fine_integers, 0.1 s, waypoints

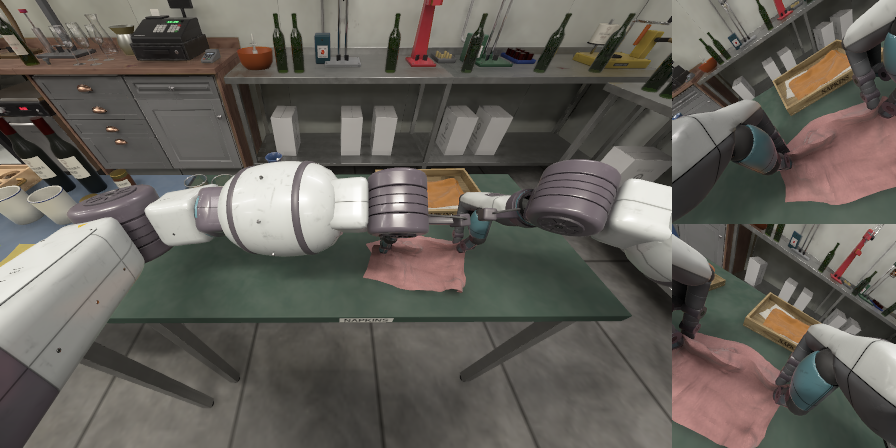R 607 -294 898, 0 5 -100, 100 -1 0, 0, tips 22 35 152, 27 54 152, 9 56 78. L 594 -112 896, -1 -5 -100, -100 -2 1, 0, tips 21 -50 154, 25 -68 156, 9 -56 79. Base. Head 0 46. Camera 234 0 1334, 70 0 -72, 0 -100 0
60722,-29449,89796,-22089,-21828,-553,0,2215,3525,15228,2696,5432,15169,858,5586,7836,59382,-11165,89577,22180,-21679,430,0,2109,-4978,15445,2468,-6849,15608,885,-5568,7861,0,0,0,8,8007

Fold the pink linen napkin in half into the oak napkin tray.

60722,-29449,93796,-22090,-21833,-561,38,2229,4461,15006,2749,5004,14949,860,5589,7827,59382,-11165,93577,22230,-21723,536,0,2297,-6701,14870,2757,-5065,14972,886,-5594,7872,-73,40,6,-112,7974
